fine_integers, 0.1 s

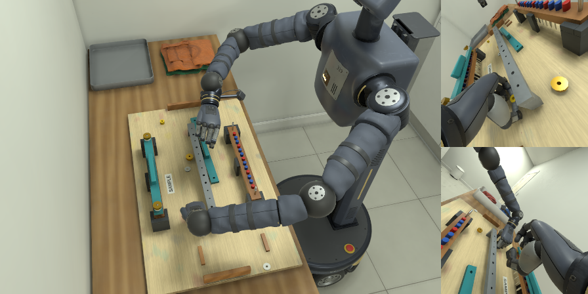R 541 69 174, 27 49 -83, 10 84 53, 8, tips 18 30 106, 18 64 107, 6 44 74, -10 40 66, -22 39 60. L 613 243 12, 0 -2 -100, 1 100 -2, 5, tips 18 -31 106, 18 -60 107, 7 -43 73, -10 -40 65, -22 -39 59. Base. Camera 721 911 1143, -16 -65 -75, -97 23 1
54109,6910,17407,2521,27891,7851,835,1763,3032,10632,1769,6356,10749,644,4377,7399,-1008,4044,6597,-2174,3901,5978,61319,24333,1165,151,31378,-245,517,1773,-3119,10568,1832,-5966,10737,650,-4306,7321,-974,-4028,6500,-2154,-3915,5858,0,0,0

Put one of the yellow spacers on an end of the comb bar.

54104,6896,17419,2522,27890,7853,872,1737,2973,10627,1745,6414,10734,638,4403,7355,-1016,4005,6547,-2150,3904,5989,61336,24336,1599,151,31374,-253,0,1829,-3913,10270,1943,-5271,10383,648,-4303,7070,-974,-4028,6216,-2045,-4002,5561,0,-1,1
